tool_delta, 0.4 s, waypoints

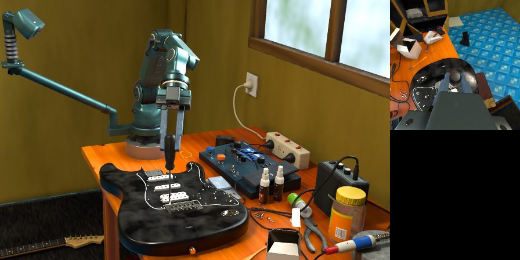R -45 433 1087, -4 77 -63, -100 0 6, 23. Camera 1359, 1 34 94, 100 -3 0

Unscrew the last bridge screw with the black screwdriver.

R495501503534497458477
